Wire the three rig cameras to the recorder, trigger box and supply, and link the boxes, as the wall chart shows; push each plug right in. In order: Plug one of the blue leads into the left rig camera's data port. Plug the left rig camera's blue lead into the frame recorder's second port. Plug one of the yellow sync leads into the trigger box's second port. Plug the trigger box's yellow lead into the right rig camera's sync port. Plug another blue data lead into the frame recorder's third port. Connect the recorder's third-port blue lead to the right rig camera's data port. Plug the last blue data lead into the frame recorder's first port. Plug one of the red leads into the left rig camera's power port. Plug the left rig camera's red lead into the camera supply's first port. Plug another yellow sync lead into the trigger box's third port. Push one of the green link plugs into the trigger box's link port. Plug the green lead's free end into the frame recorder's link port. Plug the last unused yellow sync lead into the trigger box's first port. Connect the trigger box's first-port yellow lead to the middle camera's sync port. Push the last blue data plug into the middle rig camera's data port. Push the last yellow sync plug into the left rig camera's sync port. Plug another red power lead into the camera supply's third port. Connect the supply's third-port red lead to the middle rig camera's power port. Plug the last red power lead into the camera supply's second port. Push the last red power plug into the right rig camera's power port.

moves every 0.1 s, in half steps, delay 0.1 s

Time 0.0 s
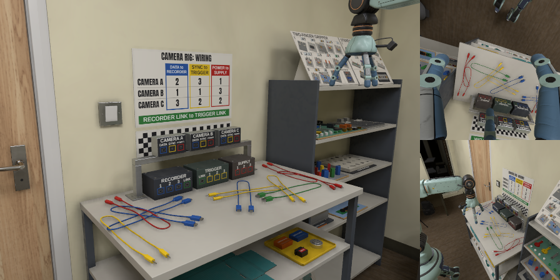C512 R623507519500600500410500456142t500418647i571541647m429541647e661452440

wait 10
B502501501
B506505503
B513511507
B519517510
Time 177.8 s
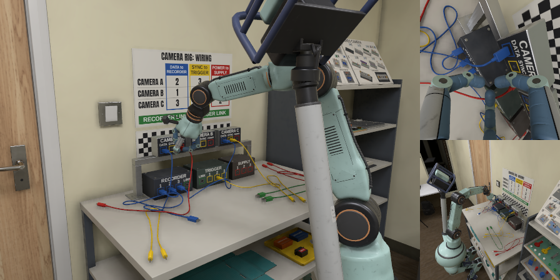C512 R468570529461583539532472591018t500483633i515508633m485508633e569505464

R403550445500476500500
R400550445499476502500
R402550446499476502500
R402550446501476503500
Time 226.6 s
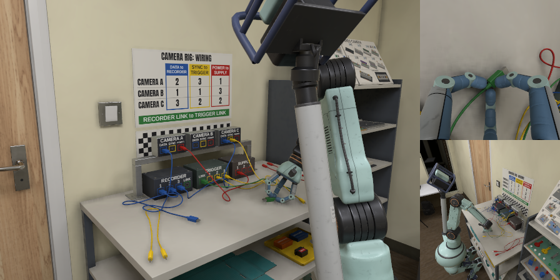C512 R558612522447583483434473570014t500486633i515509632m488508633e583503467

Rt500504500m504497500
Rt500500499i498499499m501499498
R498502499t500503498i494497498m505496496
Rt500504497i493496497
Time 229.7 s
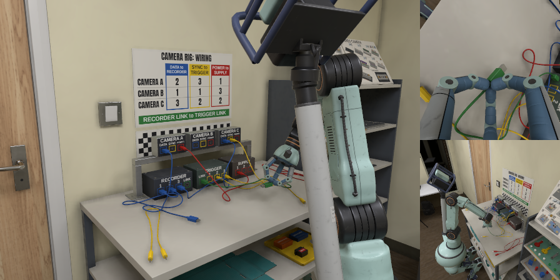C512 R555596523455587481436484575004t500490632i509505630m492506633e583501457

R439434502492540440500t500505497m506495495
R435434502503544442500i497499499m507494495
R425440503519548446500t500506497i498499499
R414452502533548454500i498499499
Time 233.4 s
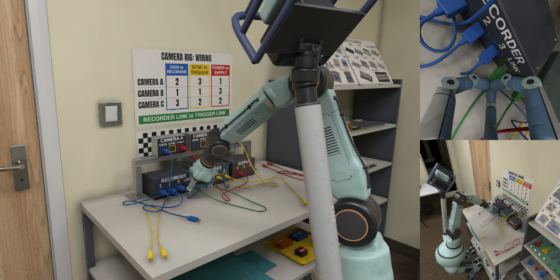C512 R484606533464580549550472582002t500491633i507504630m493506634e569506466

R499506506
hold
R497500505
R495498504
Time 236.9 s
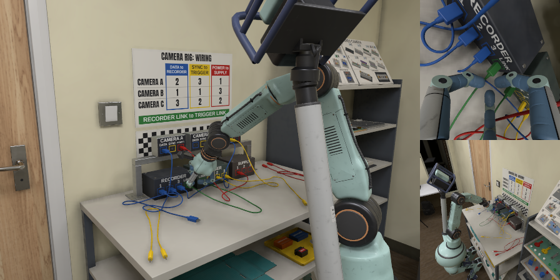C512 R485600533465580549550472582019t500482632i515508632m485508633e572505464

R500500500
R501498498
R505490491
R511480481
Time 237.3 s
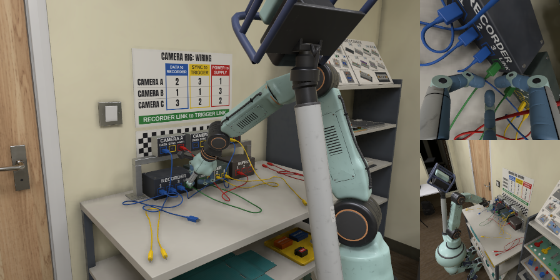C512 R485600532465580549550472582019t500482632i515508632m485508633e572504464

R520468465499498497500
R521462450499494493500
R508466438501480482500
R491476426501466470500
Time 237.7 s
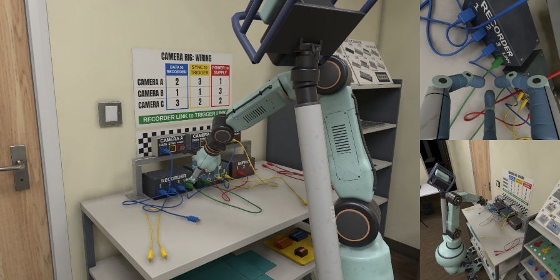C512 R489592524466581548546470584019t500482632i515508632m485508633e579502459

R479486424498454462500
R471490421496446459500
R470494423492444461500
R470494423490442465500
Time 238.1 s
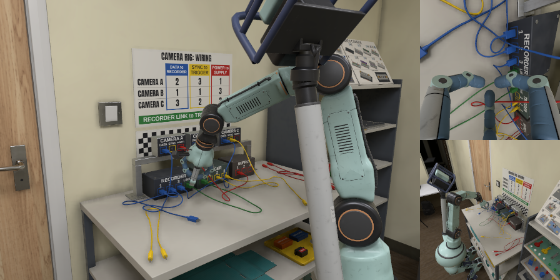C512 R484589506475590536505464593019t500482632i515508632m485508633e579502459

R471496426487440470500
R472498427485436473500
R472502431483436477500
R473500434481438480500
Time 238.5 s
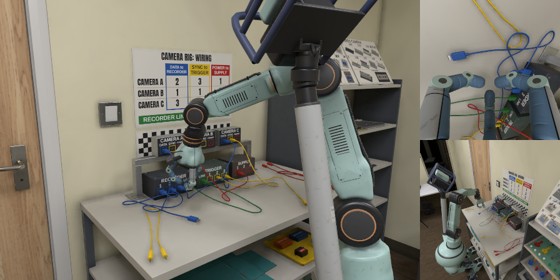C512 R479589492482596520462474589019t500482632i515508632m485508633e573503460

R473500434481436485500
R475502435479436488500
R475502438477436492500
R475502440478436494500
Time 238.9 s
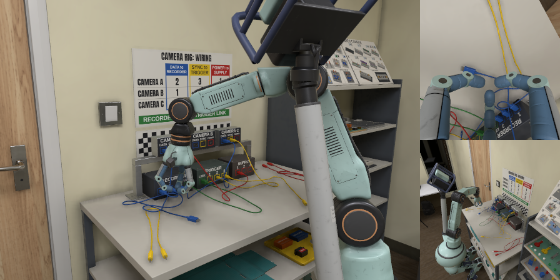C512 R474589477489599500422492562019t500482632i515508632m485508633e565506461

R477504439478436499500
R477508439474436501500
R479512444474438506500
R478514446473440510500
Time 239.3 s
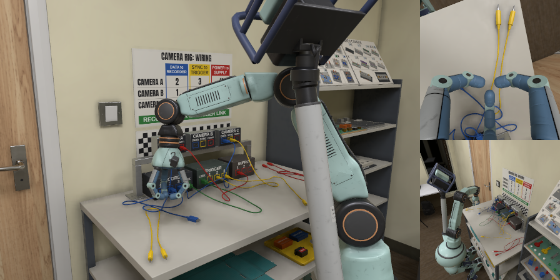C512 R469590462496598479402500519019t500482632i515508632m485508633e556510461

R479516444473440512500
R480516445472440514500
R479516447472442516500
R480516450471446518500
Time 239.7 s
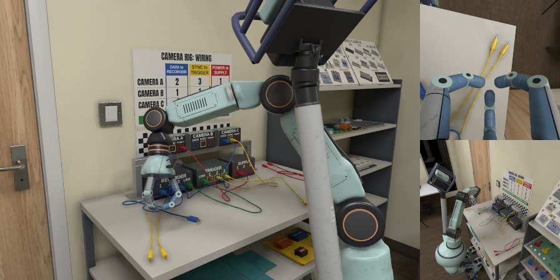C512 R464593448503590457405489470019t500482632i515508632m485508633e547515462

R486522460477458517500
R488528473483470513500
R494526485490484506500
R498522495
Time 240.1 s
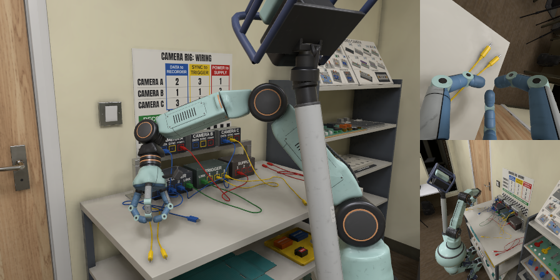C512 R461598440508583445419473447019t500482632i515508632m485508633e540520462

R500512500
R502504501500500500500
hold
R500500500
R498502499
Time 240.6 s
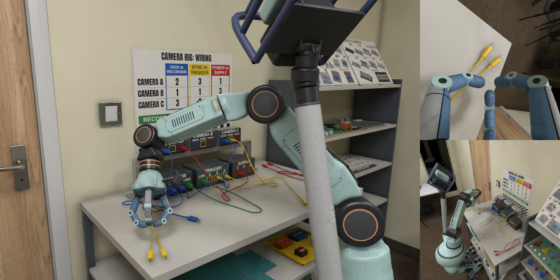C512 R461600440508583445420473447019t500482632i515508632m485508633e539521463

R500508491
R503514483
R506524473501498503500
R508534465
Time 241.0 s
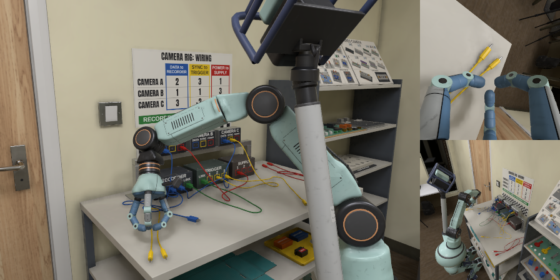C512 R461602437508583445420472447019t500482632i515508632m485508633e538521462

R507536467
R506534473
R503530483
R500522491
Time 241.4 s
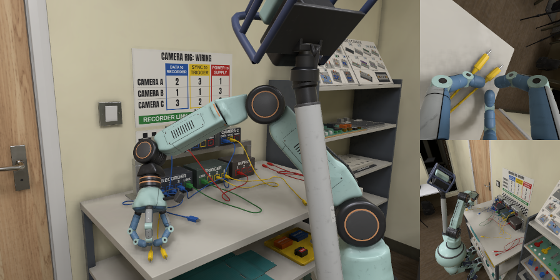C512 R463610431508583445421472446019t500482632i515508632m485508633e538521460

R499514497
R500508500
R500506500t500500501
hold
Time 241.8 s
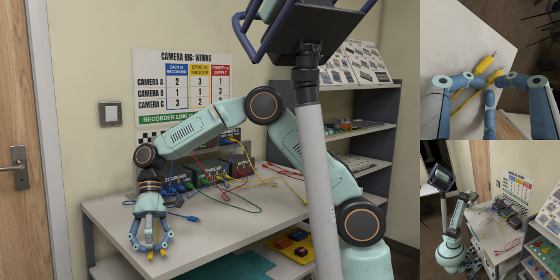C512 R463613430508583445421472446018t500484631i515508632m485508633e537522460

hold
Rt500499502
Rt500504501i496498500m505498500
hold
R501504498t500504501i496498500m505498500
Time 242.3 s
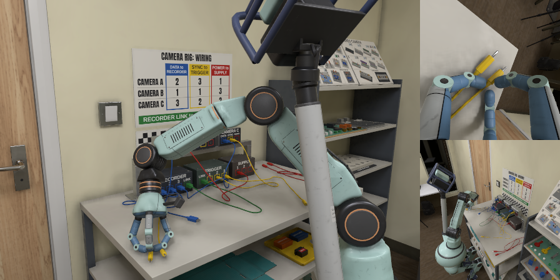C512 R463613430508583445420472446016t500485632i514508632m486508633e537522460

Rt500504501i496498500m505497500
Rt500499500i501500500m504497500
Rt500498500i501500500m505497500
Rt500502499i498498499m502499498
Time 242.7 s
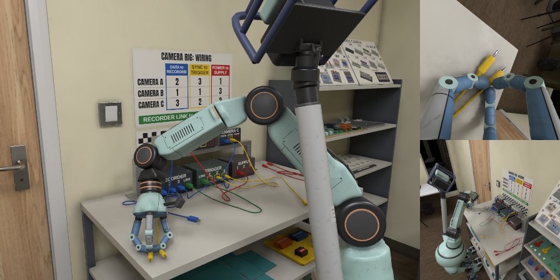C512 R463613430508583445421472446007t500489633i511507633m491505633e537522460

Rt500505498i495497497m504498496
Rt500506497i492496496m506496494
Ri493496496
hold
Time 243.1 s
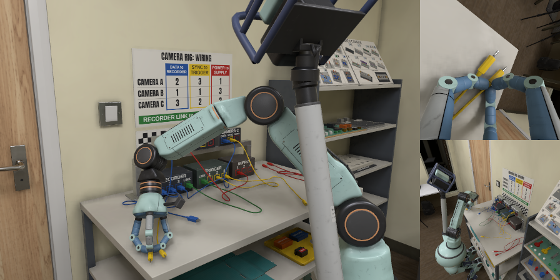C512 R463613430508583445420472446005t500490632i509506631m492506633e537522460

R500504500
R500506500
R500506500
R500506500
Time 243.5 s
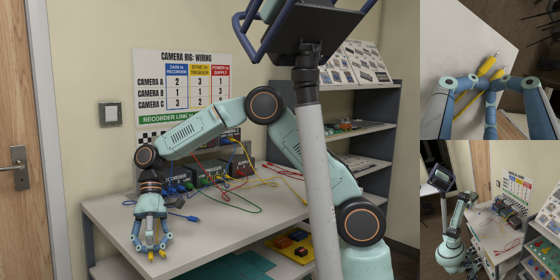C512 R463613430508583445420472446001t500490632i506504629m493506633e537522460

hold
R500506500
hold
R500504500
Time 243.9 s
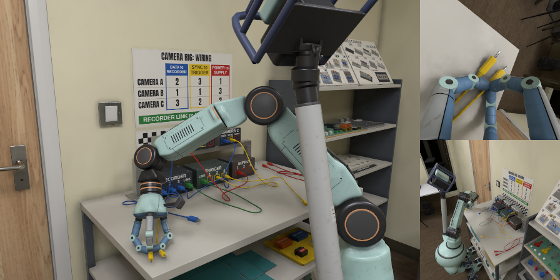C512 R463613430508583445420472446001t500491632i506504629m493506633e537522460

R500500500
R500494500
R500486500
R500476500t500504498i499499500m505495496
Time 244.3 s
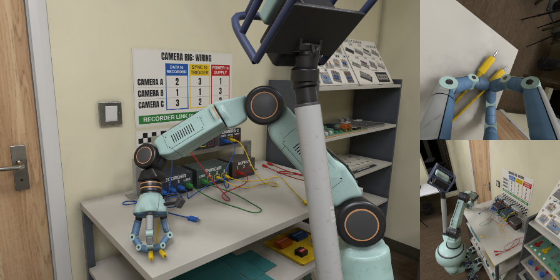C512 R463612430508583445420472446001t500491632i506504629m493506633e537522460

R500468500t500503499i499500501m504496497
R500468500
R500476500t500504498
R500486500
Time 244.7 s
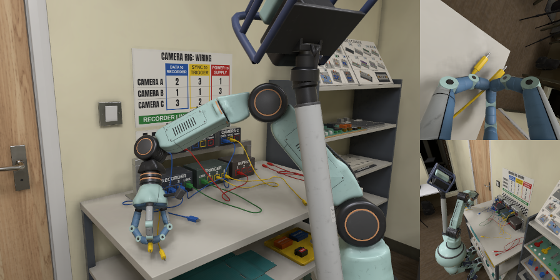C512 R463607430508583445420472446001t500491633i506504630m493506633e539520460

R500494500
hold
hold
R500488500
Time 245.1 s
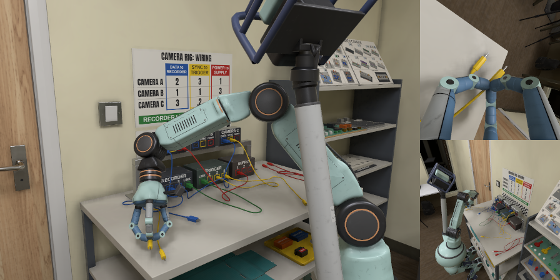C512 R463605430508583445421472446001t500491633i506504630m493506633e540519460

R500470500501504498500
R502444501505514496500
R504420505510526494500
R511410520514542492500
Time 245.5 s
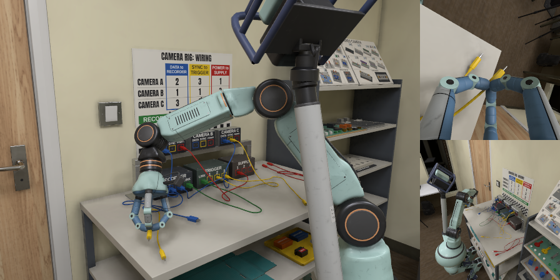C512 R463596431506585447416475452001t500491633i506504630m493506633e542517459

R519412539518552489500i498499499m505495495
R528418560518556489500t500505497m506495495
R534426574517558491500i497498498m507494495
R537430581515558490500m507494494
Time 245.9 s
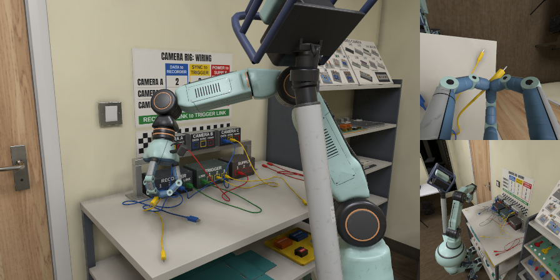C512 R468577441493591458402486485001t500491633i506504630m493506633e557509459

R538428583514558492500
R536434582515558494500
R537440585514558496500
R539460589514556496500
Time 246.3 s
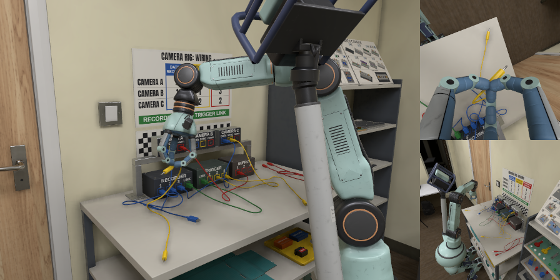C512 R476562460482595474405490528001t500491633i506504630m493506634e572504459

R541478597513556498500
R544492601512556500500
R546498605511556501500
R546500605511556504500
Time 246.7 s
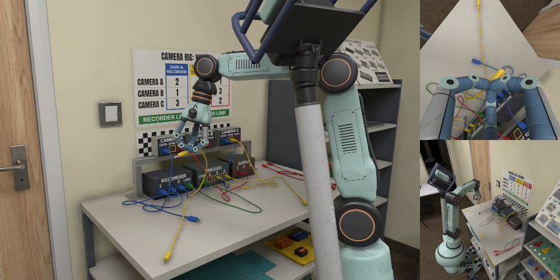C512 R485557481475596491425487564001t500491633i506504630m493506634e582501458

R545504604510556506500
R543510603509554508500
R540520599508552509500
R536544590510552510500
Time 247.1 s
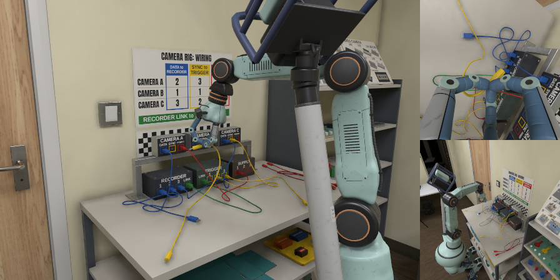C512 R495559504470595508457479588001t500491633i506504630m493506634e588500454

R532566578509552512500
R530580572508550514500
R529586570507548516500
R529592570506548517500
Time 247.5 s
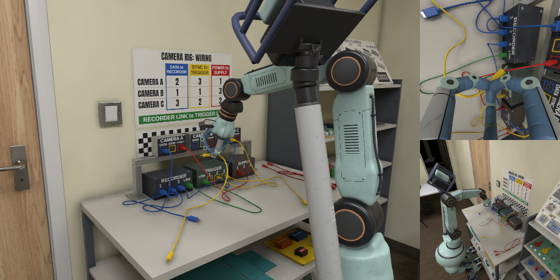C512 R502573522467591525496472596001t500491633i506504630m493506634e590499452

R529590567506546517500
R529590567508544518500
R525586565507540520500
R515572555505532516500
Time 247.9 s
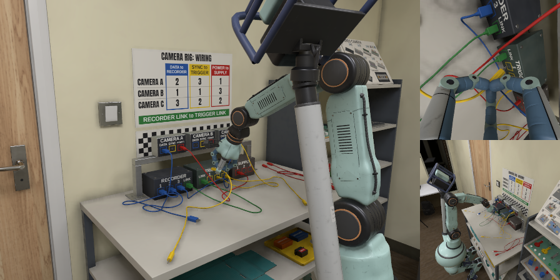C512 R507589535466586538528470591001t500491633i506504630m493506634e586500454

R505556540504520509500
R495542529502508504500
R490530522
R489520515t500504498i498499500m505495496
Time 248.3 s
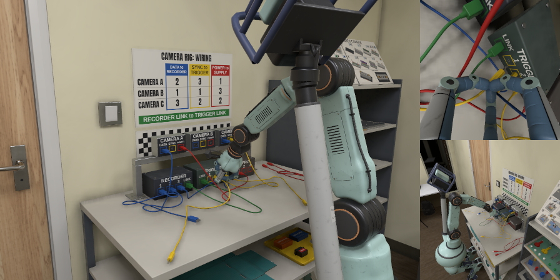C512 R509602545466582546545471585001t500491633i506504630m493506634e579502461

R493514508
Ri498499499
R499502502
hold
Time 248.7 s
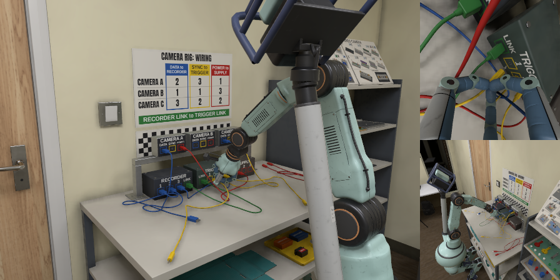C512 R508605547466582546545471585001t500491633i506504631m493506634e577503464

hold
R496502507499502502500
R492504514
R492504514
R496504507
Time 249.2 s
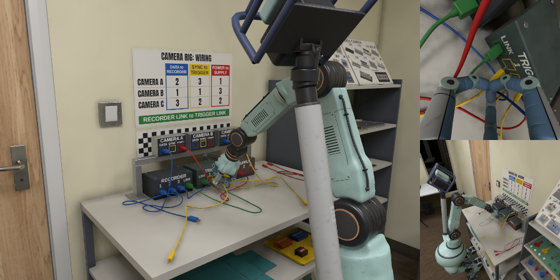C512 R507605549466582546546472584001t500491633i506504631m493506634e576504465

R500504504
R500504504
R499504506
R499504506
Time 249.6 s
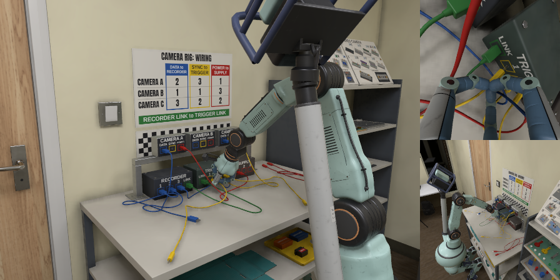C512 R506606550466582546546472584001t500491633i506504631m493506634e575505467

R500504504
R498502503
R494500506
R493498508
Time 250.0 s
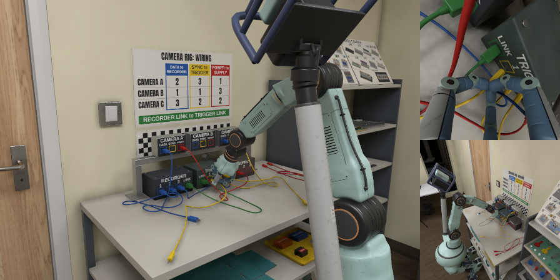C512 R506607551466582546546472584001t500491633i506504630m493506634e574505467

Rt500505496i497498498m507494494
R495500504t500506496
Ri496498498m508494494
hold
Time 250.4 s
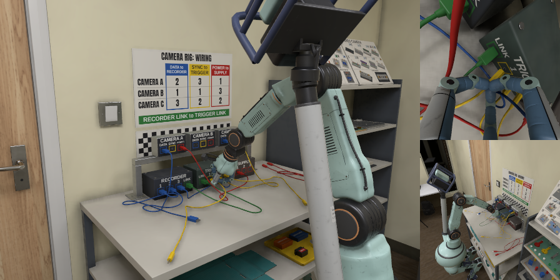C512 R505606552466582546546472584001t500491633i506503630m492506634e574505468

Rt500507495i495497497m509493493
R497500505t500508495i494497496m510493492
R493500508t500508494m511493491
R491500511
R490500513
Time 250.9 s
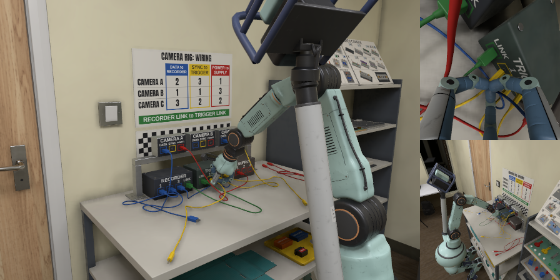C512 R505606552466582546546472584001t500491633i505503630m492506634e573505468

R488500514
R487500515
R486500517
R488500516
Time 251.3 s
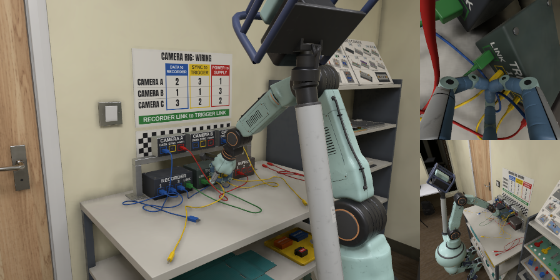C512 R504606554466582546545472584001t500490633i505503629m492505634e572506469

hold
hold
R493502508
R498502503
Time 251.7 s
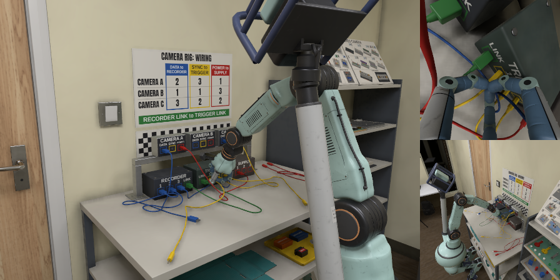C512 R504606554466582546545472585001t500490633i504502629m491504634e572506470

R501502498
R502502497m511494492
R504502498t500505496i499499499m507496494
R504502498t500498498i505503501m499500497
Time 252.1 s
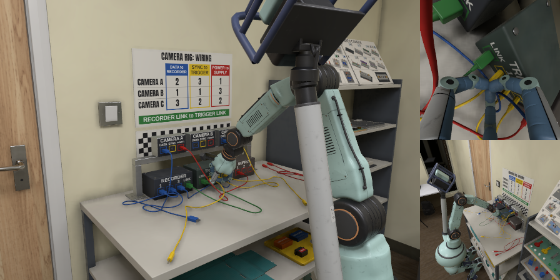C512 R504606554466582546546472584001t500491633i505503630m492506634e573506469

R505500496t500493500i509505503m494503499
R506496494t500492500i509506503m492503500
R507486492t500493501
R505480491t500495500
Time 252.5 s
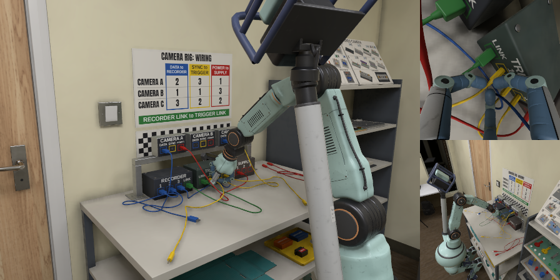C512 R505606553466582546546472584015t500484632i513508632m487508632e573505468

R505474491i501500500
R507472492t500501500m501500500
R505482496m501500500
R501494498
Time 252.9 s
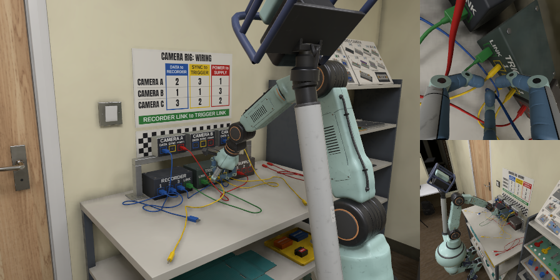C512 R506600551466582546546472584019t500482633i515509633m485509633e576504465

hold
hold
R507490492
R513480482
